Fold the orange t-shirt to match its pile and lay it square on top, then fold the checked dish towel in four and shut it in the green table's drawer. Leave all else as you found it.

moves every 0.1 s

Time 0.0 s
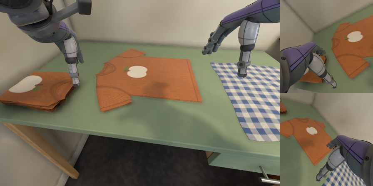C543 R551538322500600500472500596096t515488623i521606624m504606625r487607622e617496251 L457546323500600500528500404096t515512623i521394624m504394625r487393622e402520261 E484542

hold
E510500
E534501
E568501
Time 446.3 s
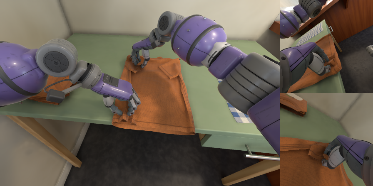C546 R499581374494600504421493561020t516533622i521566624m504570624r487568622e554540293 L487582307507600500401507492014t516464621i521437624m504433624r487434622e394545275 E506546

Rt500505499i500496499m500496500r500496500 Li500503500r500504500
Ri500496500m500496500r500497500 Lt500496500i500503500m500503500r500504500
Rt500504500i500496500m500496500r500497500 Li500503500m500503500r500503500
Rt500504500i500496500m500497500r500497500 Lt500496499i500504499m500504499r500503500
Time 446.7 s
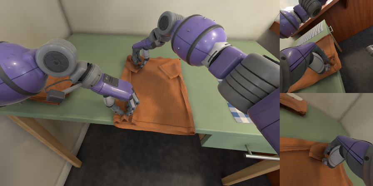C546 R499581374494600504421493561010t516538621i521562624m504565624r487564622e554540293 L487582307507600500401507492006t516460621i521441624m504437624r487438622e394545275 E506546

Rt500504499i500496499m500497499r500496500 Lr500503500
Rt500504499i499496499m500496499r500496500 Lt500497499i500503500m500503500r500503500
hold
Rm500498500 Lt500498500i500502500r500502500
Rt500503499i500497499m500498500r500498500 Lt500497500i500503500m500502500r500502500
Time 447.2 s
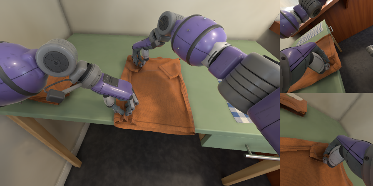C546 R499581374494600504421493561004t516540621i520559624m504561624r487559622e554540293 L487582307507600500401507492001t516458621i521443624m504441624r487443622e394545275 E506546

Ri500496499 Lt500496499i500503499
Lt500496499i500504499m500503500r500502500
Rt500503499 Lt500495499r500502500
Rt500504499m500499500r500499500 Li499505499
Rm500498500 Lt500495498m500502499r500502500
Ri500496499 Lt500494498i499506498r500502500
Li500506498
Ri500495499r500499500 Lm500502500
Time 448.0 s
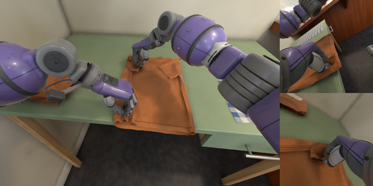C546 R499581374494600504421493561002t516541621i521558624m504559624r487557622e554540293 L487582307507600500401507492000t516457622i521443625m504444624r487447622e394545275 E506546

Rt500504499m500498500
Li500507498
Rt501505499i500495499r500499500 Lt500493498r500501500
Rm500498499
Rt500506498i500494498r500499500 Lm500502499
Rm500497499r500499500 Lt500492497i499508497m500503499r500501500
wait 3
R501496500e502494501 L500498500
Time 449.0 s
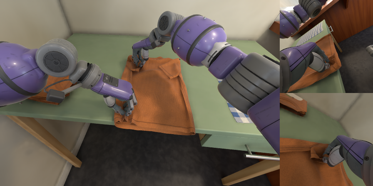C546 R499581374494600504421493561001t516541622i521557624m504558624r487555622e554540293 L487581307507600500401507492000t516457622i521443625m504446624r487448622e394545275 E506546

R501491500 L500496501
R501485501r500499500 L500494500500501501500
R500482501t500506498 L500493500500501502500
R500479501500499500500 L500491500
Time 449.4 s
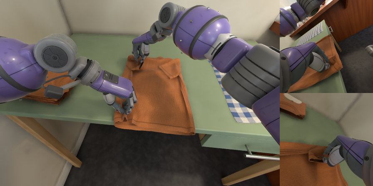C546 R500575374494600504421493561001t516541622i521557624m504557624r487554622e554536293 L487579307506600500400506493000t516457622i521443625m504446624r487448622e394544276 E506546

R501479500 L500491500500500501500
R502480500 L499492500500500502500
R503483500t500507498 L500493500
R503487500 L500494500
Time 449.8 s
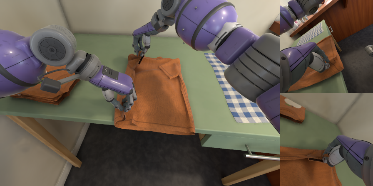C546 R500567374494600504421493560001t516541622i521558625m504557624r487554622e554532294 L487576307504600500400504492000t516457622i521443625m504446624r487448622e395543277 E506546

R504489500 L500495500
R508491498500500499500i500493498 L502496500
R513493497 L504497499
R518495496499500499500m500497499 L505497499
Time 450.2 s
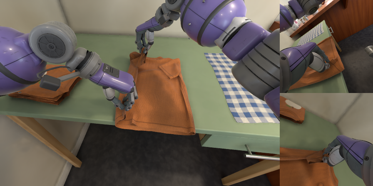C546 R504564374495600504421494560001t516541622i521558625m504557624r487554622e557530293 L488574307504600500400504493000t516457622i521443625m504446624r487448622e396542278 E506546

R521496495498500498500i499493498r500499500 L505497499
R519498494498500498500 L505499499
R517500495t500508497 L505500499e502497503
R515504496499500499500 L505502499
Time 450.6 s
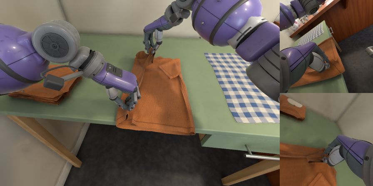C546 R512563371497600502421497561001t516541622i521557625m504557624r488553622e563531292 L490574306504600500400504492000t516457622i521443625m504446624r487448622e397542279 E506546

R513508496499500499500 L504503500
R513512496499500498500 L504505500
R512515496 L504507500
R511516497499500499500e510505497 L504508499
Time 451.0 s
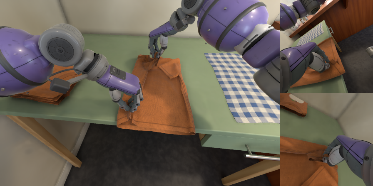C546 R517568370499600501421499561001t516541622i521557625m504557624r488553622e568533291 L491576306504600500400504492000t516457622i521443625m504446624r487448622e398542280 E506546

R509517497 L503508499
R506514498 L502507499
R504511498499500500500 L502505500
R502506499
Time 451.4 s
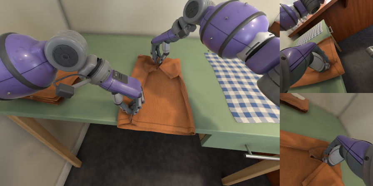C546 R520574369500600500421500561001t516541622i521557625m504557624r488553622e571536290 L492578306504600500400504492000t516457622i521443625m504446624r487448622e398544280 E506546

hold
L500500500
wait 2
R497500503 L500501500
R493501505500500499500 L500502500
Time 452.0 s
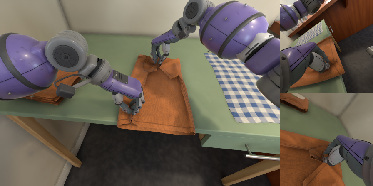C546 R519574369500600500421500561001t516541622i521557625m504557624r488553622e570536290 L492579306504600500400504492000t516457622i521443625m504446624r487448622e399544280 E506546

R489503506 L500503500501500500500
R488506506 L500503500
R490511506501500500500 L500504499
R493515504 L501504499
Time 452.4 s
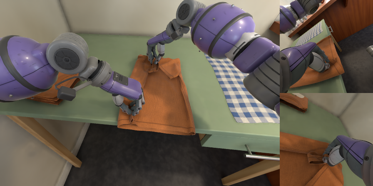C546 R515576372501600500421500561001t516541622i521557625m504557624r488553622e564536292 L493580306504600501400504493000t516457622i521443625m504446624r487448622e398544280 E506546

R496512502 L501503500
R499505501t500507498 L502502500
Rt500505498i500494498 L502501500t500495498i500506498m500501500r500499500
Rt500505499m500498500 L502501500t500503501i500501500m500497501r500495500
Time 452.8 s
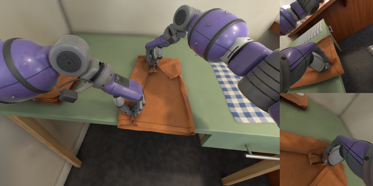C546 R514580372500600500421500561001t516541622i521557625m504557624r488553622e563538292 L493581306504600501400504493000t516457622i521443625m504446624r487448622e399545280 E506546

R500501500t500502500i500497499m500499500r500502500 L503501500t499508502i500498500m500495501r500493500
Rt499496501i500501500m500502501r500506500 L503501500t499509502i500497500m500495501r500493500
Rt499489501i500507500m500507500r500511500 L503500499t499509501i500495500m500495500r500494500
Rt499493501i500503500m500504500r500506500 L503500500t500504500i500497500m500498500r500497500
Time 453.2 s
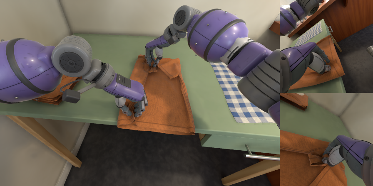C546 R514580372501600500421500561008t515536624i521559625m504559625r487559622e563538292 L494581306504600501400504493010t515466624i521440625m504440625r487440621e400545281 E506546

Rt500490501i500507500m500507500r500508500 L504500500t500504500i500496500m500496500r500496500
Rt500496500i500503500m500503500r500503500 L504500500
Rt500492500i500507500m500507500r500507500 L505500499t500504500i500496500m500496500r500496500
Rt500498500i500502500m500502500r500502500 L507500499
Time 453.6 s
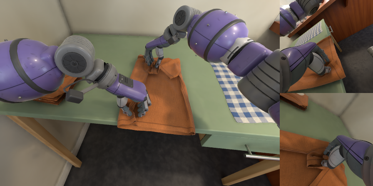C546 R514580372501600500421500561023t515528624i521566625m504566625r487566622e563538292 L496581306504600501400504492019t515470624i521436625m504436625r487436621e401545282 E506546

R501499500t500494500i500506500m500507500r500506500 L508500499t500504500i500497500m500497500r500497500
R501498500t500497500i500503500m500503500r500503500 L508500499m500497500r500497500
R501496500t500494500i500506500m500506500r500506500 L506500499t500503500i500497500m500497500r500497500
R501494499 L504498500t500503500m500497500r500497500
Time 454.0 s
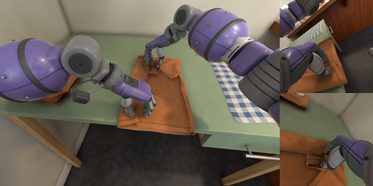C546 R514579372501600500421500561034t515522624i521571625m504572625r487572622e563538292 L499581305504600501400504493026t515474624i521433625m504432625r487432622e403546284 E506546

R503488498 L501491502t500504500i500497500m500497500r500497500
R505482498 L499484503i500497500m500497500
R507479497 L498480505r500498500
R507480496 L497481506
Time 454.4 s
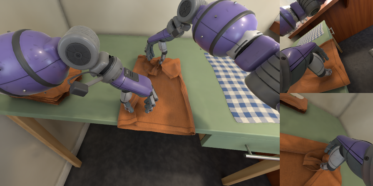C546 R516573371501600501421500561039t515520624i521574625m504574625r487575622e566535292 L499576307504600501400504493033t514477624i521429625m504429625r487429622e404544285 E506546

R508483495 L496484507500499501500
R510485494500499500500 L495485508
R511488493 L494487508500499500500
R512487492 L492487509500498500500e497490499
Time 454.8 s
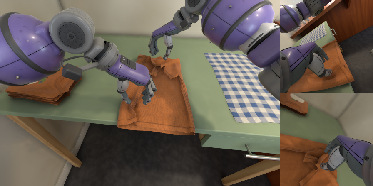C546 R520566369501600501420500560039t515520624i521574625m504574625r487575622e570533290 L497569310503600501400503491034t514477624i521429625m504429625r487428622e404541286 E506546

R513488490499499500500 L491488510499497501500
R515489490499498500500e516494494 L490489511500496501500
R516491489500498500500e519495493 L488490512500496501500
R517491488500498500500 L487490513500496501500
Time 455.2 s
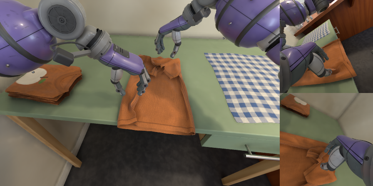C546 R526562365501600501419500559039t515520624i521574625m504574625r487575622e577531288 L493565314502600501401502486034t514477624i521429625m504429625r487428622e402537285 E506546

R518492486500498500500 L486490514500495501500
R519493486500498500500 L485491514500495501500
R519496486499498500500 L484493514500495501500
R518498487499498500500 L486495513500495501500
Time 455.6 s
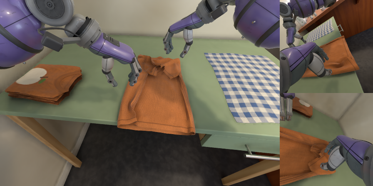C546 R534559359501600501417500556039t515520624i521574625m504574625r487575622e586531284 L486561320501600501402501480034t514477624i521429625m504429625r487428622e400536283 E506546

R515499489 L489497511500496501500
R511499492500499500500 L491497509500497501500
R505499496
L498500502500499500500
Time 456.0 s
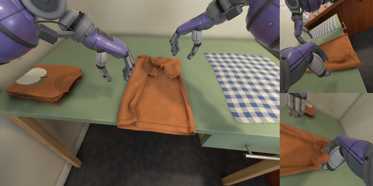C546 R539558356501600501417500555039t515520624i521574625m504574625r487575622e590532281 L483560323500600501403500475034t514477624i521429625m504429625r487428622e399535283 E506546

R500500500
L500500500
R501500499 L501500501t501500500i500499500r500501500
R503500495500499500500 L501500506500499500500i500501500m500501500
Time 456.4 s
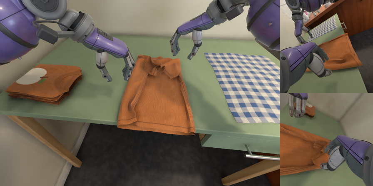C546 R539558355501600501416500555039t515520624i521574625m504574625r487575622e590532281 L483560324500600501403500475034t515477624i521428625m504429625r487428622e399535283 E506546

R507500489500498500500 L502500514500497500500t500498500i500502500m500502500r500502500
R511501482500498500500 L503499523500496500500t500497500i500501500m500501500
R513501476499497500500t500501500r500499500 L504499530500495500500t500492499i500503500m500501500r500503500e513495511
R514501472499496501500i500499500m500499500 L505500535500493500500t500501500i500500501
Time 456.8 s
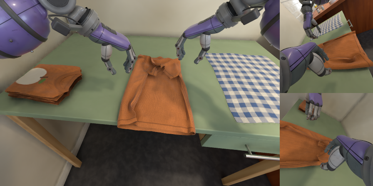C546 R543558347501600500414500552039t515520624i521574625m504574625r487574622e596533277 L484559334500600500405500469027t515472624i521431625m504430625r487431622e403534286 E506546

R513501469499495501500e523502479 L505500538500492500500t500497500i500502500m500502500r500503500
R511503468499495500500 L506500540500493500500t500500501
R507503468499495500500 L506500539500493500500t500499500i500502499m501500500r500503500
R503503468500494500500 L507501538501493500500t500495499i500505499m500502500
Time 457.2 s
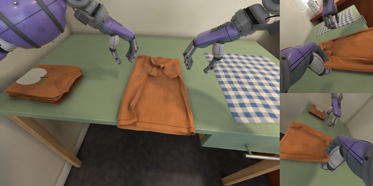C546 R547560334500600500411500546038t515520624i521573625m504573625r487574622e606535268 L486560350500600499409500459025t515472624i521433625m504432625r487434622e412533292 E506546

R499503467500494500500 L508501537501492500500t500496500i500504500m500505500r500504500
R495504467499493500500 L512502536501492500500
R492505467499492500500 L517504536501492500500t500498501i500502501m500505500r500504500
R490507467499492501500 L522506534501492500500t500497500i500503500m500505500
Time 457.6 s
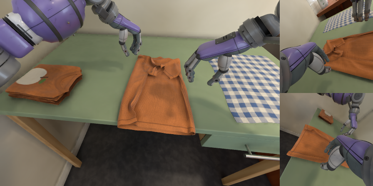C546 R545561320501600500407500536038t515520624i521573625m504573625r487574622e611537261 L492561365500600499414500449016t515468625i521437625m504438625r487439622e425532298 E506546

R489509466499492501500e510501485 L525508533501492500500t500496500i500504500m500505500r500503500
R488511468500493500500 L526509532501493500500t500497499i500502500m500501500
R487513470500494500500 L527511531501494500500t500492498i500504499m500501499
R488516475 L522512527t499500500i499500500m500501500
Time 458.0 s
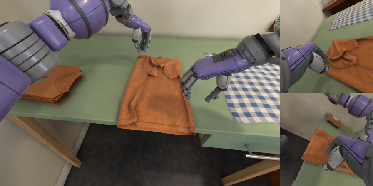C546 R541565309500600501404500528038t515520624i521573625m504573625r487574622e615538255 L501564377500600499419500442008t515463624i521441625m504441625r487441622e443530302 E506546

R491518479499498500500 L518513523501498500500t500497499i500502499m500502500
R493517485 L513512518t501493498i500504499m500503500
R495514491 L509510510t500501500i500499500m500499500e548488495
R497509496 L504507504t500499500i500501500m500500499e532492494
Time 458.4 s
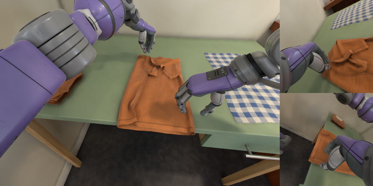C546 R537573302500600500404501526038t515520624i521573625m504573625r487574622e616540252 L507570384501600500420500441003t515460623i521442624m504442625r487441622e464527302 E506546

Lt499506502i500498501m500499500
L499502501500500501500
L500499501t500504501m500499501
hold
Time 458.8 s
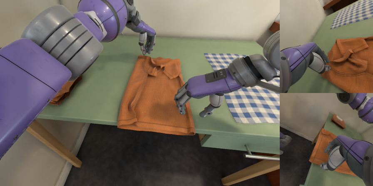C546 R537574302500600500404500526038t515520624i521573625m504573625r487574622e616541252 L507571384500600500420500441008t515464624i521441625m504442625r487441622e468525301 E506546

hold
L500502501500499500500e493507501
L500506501500497500500e486515503
L500511501500496500500
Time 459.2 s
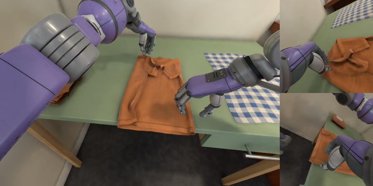C546 R537573302500600500404500526038t515520624i521573625m504573625r487574622e616541252 L507572384500600500421500438008t515465624i521441625m504441625r487441622e465528302 E506546

L501512500500496500500
L501516500500497500500
L500517501500498500500
L499516500
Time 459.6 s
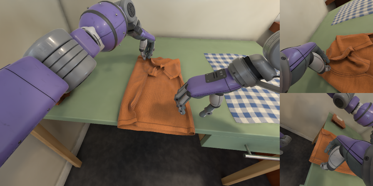C546 R537574302500600500404500526038t515520624i521573625m504573625r487574622e616541252 L507578385500600500424500435008t515465624i521441625m504441625r487441622e462534302 E506546

L498513500
L491508502
L485504503
L481501504500499500500
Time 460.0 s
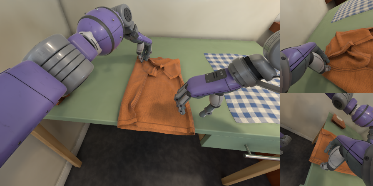C546 R537574302500600500404500526038t515520624i521573625m504573625r487574622e616541252 L503581385500600500424500435008t515465624i521441625m504441625r487441622e460536302 E506546

L480500504
L484500504
L487499503
L492492501
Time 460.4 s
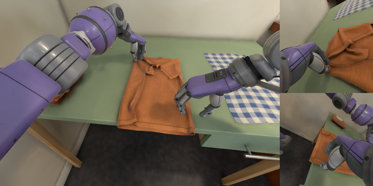C546 R537574302500600500404500526038t515520624i521573625m504573625r487574622e616541252 L496581387500600500424500435008t515465624i521441625m504441625r487441622e457536302 E506546

L496485499
L498481497
L499482496
L501485495500501500500
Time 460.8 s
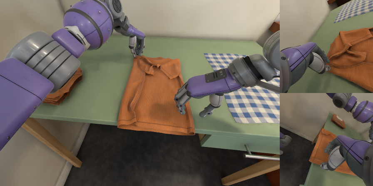C546 R537574302500600500404500526038t515520624i521573625m504573625r487574622e616541252 L496574385500600500424500435008t515465624i521441625m504441625r487441622e453535303 E506546

L504488495
L507490495500502500500
L511491494500503500500
L515492492500504500500
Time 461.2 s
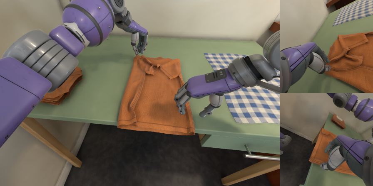C546 R537574302500600500404500526038t515520624i521573625m504573625r487574622e616541252 L499570383500600500422500437008t515465624i521441625m504441625r487441622e452535303 E506546

L517493491500504500500
L516495492500504500500
L517497492500504499500
L514498494500503499500
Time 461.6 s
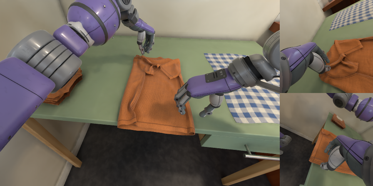C546 R537574302500600500404500526038t515520624i521573625m504573625r487574622e616541252 L506568380500600500419500442008t515465624i521441625m504441625r487441622e454535303 E506546

L511499495500502500500
L506499497
L502500499500501500500
hold
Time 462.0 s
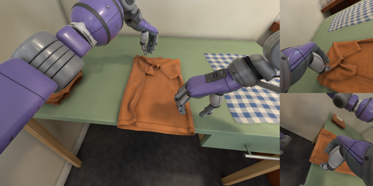C546 R537574302500600500404500526038t515520624i521573625m504573625r487574622e616541252 L508568379500600500418500443008t515465624i521441625m504441625r487441622e455535303 E506546

hold
L503500498500501500500t500501500i500499500m500499500r500499500
L507500496500502499500t500503500i500497500m500497500r500497500
L511500493501503498500t500504500i500496500m500496500r500496500
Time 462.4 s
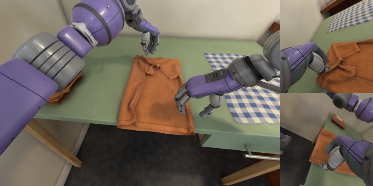C546 R537574302500600500404500526038t515520624i521573625m504573625r487574622e616541252 L510568378501600501417501445012t515467624i521439625m504439625r487439622e456535303 E506546

L514501491501504498500
L516501490501505497500t500505500i500496500m500496500r500495500
R501501500 L517501489501505497500t500503500r500497500e498506500
L517501489502504497500t500505500i500495500m500495500r500495500
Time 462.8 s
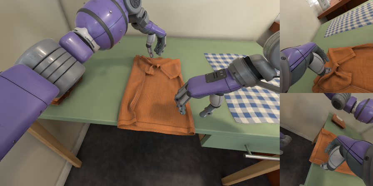C546 R538574302500600500404500526038t515520624i521573625m504573625r487574622e616541252 L516568374504600502413505450021t515471624i521435625m504435625r487435622e455538302 E506546

R501501500500501501500 L515502490501504498500t500502500i500498500m500498500r500498500
L515502489501504498500t500505500i500496500m500496500r500496500
L515502490t500503500r500498500
R500501500 L513503491500502499500t500504500i500496500m500496500r500497500
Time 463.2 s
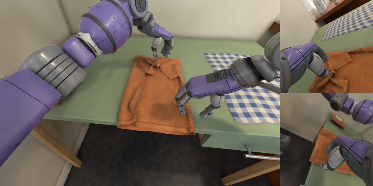C546 R538574302499600500404499527038t515520624i521573625m504573625r487574622e616541251 L522568370507600504411508454029t515475624i521431625m504431625r487430622e455541302 E506546

R501502500 L513504491r500498500
R501504500 L512507490t500502500i500498500m500498500r500497500
R501505499 L511510490t500502500
R501508499 L509515491
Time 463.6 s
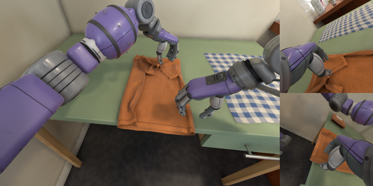C546 R538575302499600500404500527038t515520624i521573625m504573625r487574622e617541250 L528572366507600504411508455035t514478624i521428625m504428625r487427622e456544301 E506546

R502510500 L507519493
R501512500 L503519497
R500512500 L501517499
R500510500 L500513500
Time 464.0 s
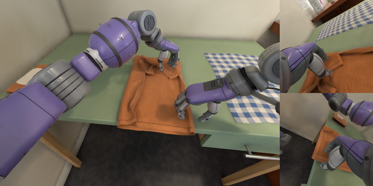C546 R538580302499600500404500527038t515520624i521573625m504573625r487574622e617543249 L529579364507600503411508455036t514479624i521428625m504428625r487427622e456549300 E506546

R500508500 L500510500
R500505500
hold
L500500500
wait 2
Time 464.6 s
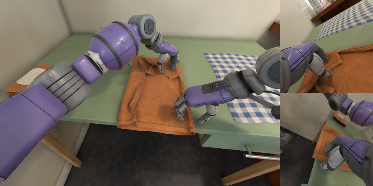C546 R538582302499600500404500527038t515520624i521573625m504573625r487574622e617544249 L529581364507600503411508455036t514479624i521428625m504428625r487427622e456550300 E506546

hold
L500501500501500500500
L500502500
R500500501501499499500 L500503500
L500503500500500499500
